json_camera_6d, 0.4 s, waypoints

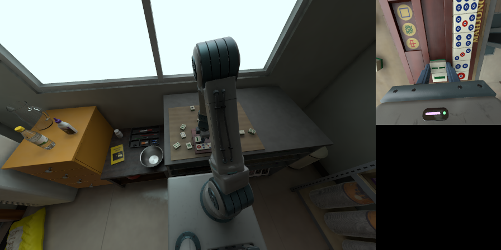R 91 86 812, -1 61 79, 13 79 -60, 39. Base. Camera 735, 0 -61 -79
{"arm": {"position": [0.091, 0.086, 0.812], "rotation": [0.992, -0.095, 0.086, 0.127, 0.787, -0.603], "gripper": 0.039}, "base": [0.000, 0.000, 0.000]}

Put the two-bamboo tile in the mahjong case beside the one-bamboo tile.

{"arm": {"position": [0.091, 0.086, 0.813], "rotation": [0.992, -0.095, 0.086, 0.128, 0.788, -0.603], "gripper": 0.054}, "base": [0.000, 0.000, 0.000]}
